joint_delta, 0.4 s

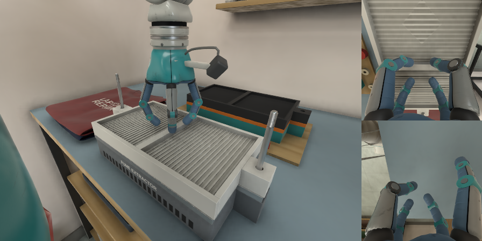R joints 86 44 -59 110 97 -101 121, 398 -115 229, 0 0 -100, 80 -61 0, 20, tips 0 -20 123, 75 0 122, 0 14 124, -32 0 123. L joints 76 81 -81 136 -94 75 -56, 322 289 105, 0 1 -100, -61 -79 -1, 43, tips 0 28 123, 28 0 123, 0 -28 123, -28 0 123. Torso joints 427. Base. Head 47 27. Camera 139 67 249, 61 65 -45, 73 -68 0

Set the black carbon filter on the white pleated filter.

R500500500500500500500501t500500500i500500500m500500500r500500500 L513472514409539514429501t500499500i501500500m500500500r499500500 B500500500 E499500
